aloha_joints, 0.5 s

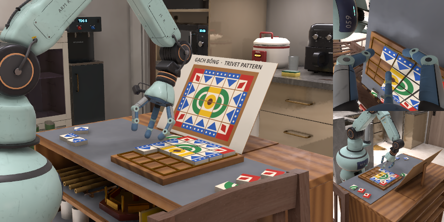R joints 0 33 103 -5 66 14, 366 -16 81, -48 -8 -88, 87 -19 -46, 72, tips 0 -44 147, 38 22 147, -38 22 147. Torso joints 286. Base. Camera -385 -1038 418, 61 76 -21, 78 -63 0
[-0.008, 0.574, 1.798, -0.086, 1.145, 0.237, 0.51, 0.000, -0.044, 0.147, 0.038, 0.022, 0.147, -0.038, 0.022, 0.147, 0.286, 0.000, 0.000, 0.000]

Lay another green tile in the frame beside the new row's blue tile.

[-0.083, 0.599, 1.641, -0.027, 1.001, 0.995, 0.51, 0.000, -0.044, 0.147, 0.038, 0.022, 0.147, -0.038, 0.022, 0.147, 0.286, 0.000, 0.000, 0.000]
